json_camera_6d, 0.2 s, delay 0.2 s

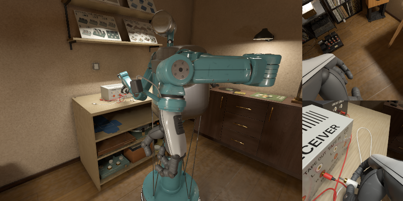R -272 -65 1502, -49 79 37, 72 13 68, 2, tips 18 34 106, 19 56 108, 6 45 63. L 1 149 361, -51 74 43, -57 -67 48, 13, tips 17 -27 106, 17 -66 108, 6 -44 74. Base. Camera 1276, 1 -96 -29
{"right": {"position": [-0.272, -0.065, 1.502], "rotation": [-0.491, -0.602, 0.630, 0.719, 0.128, 0.683], "gripper": 0.002, "thumb": [0.018, 0.034, 0.106], "index": [0.019, 0.056, 0.108], "middle": [0.006, 0.045, 0.063]}, "left": {"position": [0.001, 0.149, 0.361], "rotation": [-0.642, -0.001, -0.767, -0.570, -0.669, 0.478], "gripper": 0.013, "thumb": [0.017, -0.027, 0.106], "index": [0.017, -0.066, 0.108], "middle": [0.006, -0.044, 0.074]}, "base": [0.000, 0.000, 0.000]}

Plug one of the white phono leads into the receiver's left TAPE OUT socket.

{"right": {"position": [-0.288, -0.069, 1.520], "rotation": [-0.475, -0.633, 0.612, 0.716, 0.126, 0.686], "gripper": 0.000, "thumb": [0.019, 0.039, 0.104], "index": [0.020, 0.048, 0.103], "middle": [0.006, 0.045, 0.062]}, "left": {"position": [0.001, 0.149, 0.361], "rotation": [-0.642, -0.001, -0.767, -0.570, -0.669, 0.478], "gripper": 0.013, "thumb": [0.017, -0.027, 0.106], "index": [0.017, -0.066, 0.108], "middle": [0.006, -0.044, 0.073]}, "base": [0.000, 0.000, 0.000]}
